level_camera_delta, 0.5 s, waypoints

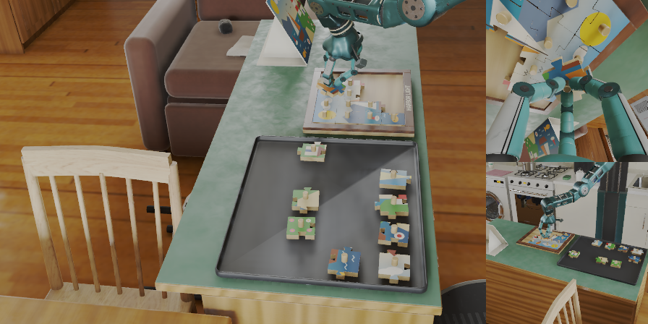R 179 793 1488, -19 97 17, -97 -21 10, 7, tips 0 -12 152, 11 6 151, -10 6 152. Base. Camera 879, -4 57 82, 100 7 0

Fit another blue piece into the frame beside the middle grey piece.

R601518516487434473493t500507497i492495496m509495495 B500500500
